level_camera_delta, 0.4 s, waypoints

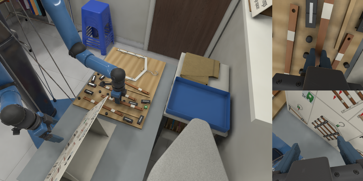R -303 784 356, 40 90 16, 49 -6 -87, 94. L -33 875 605, 1 100 0, -34 0 -94, 15. Base. Camera 920, 7 78 62, 100 -8 0

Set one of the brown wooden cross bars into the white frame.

R500500500 L518482558500459501485 B500500500
